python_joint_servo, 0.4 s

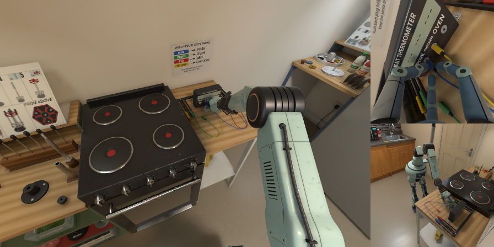R joints 6 52 76 110 19 56, 777 -13 50, 77 22 -60, -57 -16 -80, 22, tips 0 -18 146, 17 9 146, -17 9 146. Torso joints 278. Base. Camera 52 203 668, 68 -6 -73, -9 -100 0
arm.servo_j([0.111, 0.908, 1.322, 1.921, 0.338, 0.974])
arm.gripper.move(0.022)
arm.move_thumb(0.000, -0.018, 0.146)
arm.move_index(0.017, 0.009, 0.146)
arm.move_middle(-0.017, 0.009, 0.146)
torso.move(0.278)
base.move(0.000, 0.000, 0.000)

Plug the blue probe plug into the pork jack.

arm.servo_j([0.113, 0.903, 1.332, 1.931, 0.342, 0.962])
arm.gripper.move(0.016)
arm.move_thumb(0.000, -0.014, 0.146)
arm.move_index(0.013, 0.007, 0.146)
arm.move_middle(-0.012, 0.007, 0.147)
